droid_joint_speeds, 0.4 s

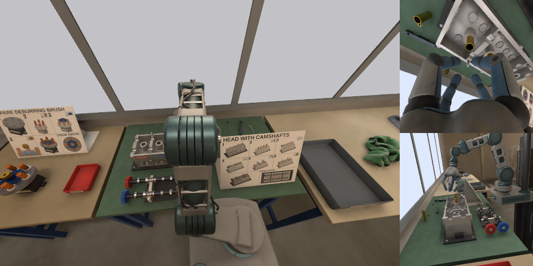R joints -74 78 9 102 -15 54 -74, 526 187 223, 25 13 -96, 10 98 16, 42, tips 0 -30 158, 31 0 158, 0 31 158, -30 0 158. Torso joints 573. Base. Head -6 49. Camera 18 155 743, 66 -7 -75, -10 -99 0

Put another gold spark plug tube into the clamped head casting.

[0.40, 0.19, 0.04, 0.00, -0.19, 0.03, -0.66, 0.74, 0.000, 0.000, 0.000, 0.000, 0.000, 0.000, 0.000, 0.000, 0.000, 0.000, 0.000, 0.000, 0.000, 0.000, 0.000, 0.000, 0.00, 0.00]
